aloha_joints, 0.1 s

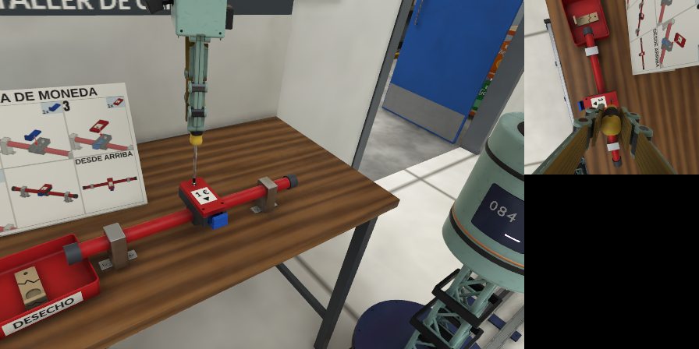R joints 36 40 101 0 39 165, 664 -464 1106, 0 0 -100, -36 -93 0, 32. Torso joints 286. Base. Camera 980 128 1420, -55 -63 -55, -80 59 12
[0.633, 0.702, 1.755, 0.006, 0.684, 2.872, 0.18, 0.286, 0.000, 0.000, 0.000]

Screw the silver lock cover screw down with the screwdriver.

[0.633, 0.705, 1.759, 0.006, 0.676, 2.872, 0.00, 0.285, 0.000, 0.000, 0.000]
